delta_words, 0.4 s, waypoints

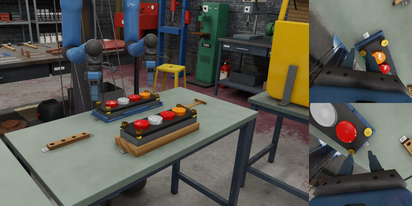R -258 418 1176, 0 100 0, 7 0 -100, 45. L -11 415 1428, 1 100 0, 5 0 -100, 34. Base. Camera 525, 1 35 94, 100 -3 0

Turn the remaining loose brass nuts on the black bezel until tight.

R left 18 up 12 near 54 ccw 14 open 49 L right 44 up 11 away 28 ccw 17 open 60 B500500500
